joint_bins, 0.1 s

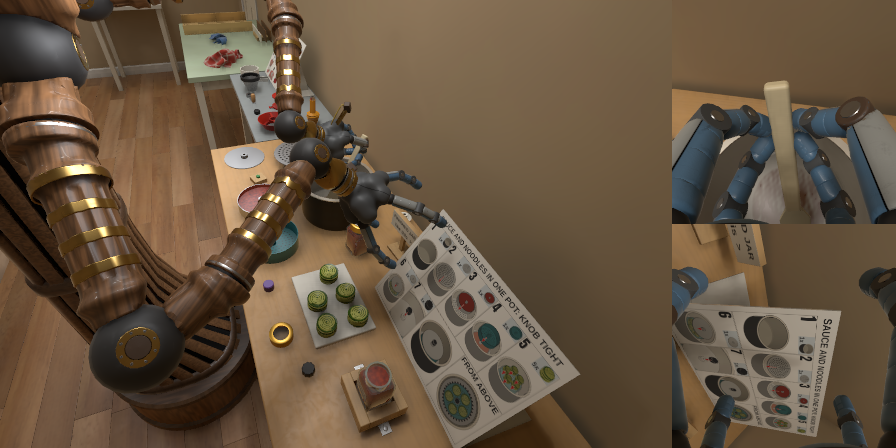R joints 85 56 -102 130 14 -76 99, 680 -401 257, 74 -19 -64, 32 -74 59, 187, tips 0 -104 179, 103 0 179, 0 103 179, -103 0 179. L joints 1 96 -130 106 39 -90 -93, 719 -35 229, 81 24 -54, 54 -67 51, 22, tips 0 21 176, 19 -8 174, 4 -20 174, -18 7 174. Torso joints 450. Base. Camera 309 -892 804, 27 67 -69, 94 -35 3

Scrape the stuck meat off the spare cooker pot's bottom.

128 128 127 128 127 129 128 245 128 128 128 128 128 128 128 128 128 128 128 128 127 127 124 135 114 125 129 8 128 128 128 128 128 128 128 128 128 128 128 128 130 128 128 128
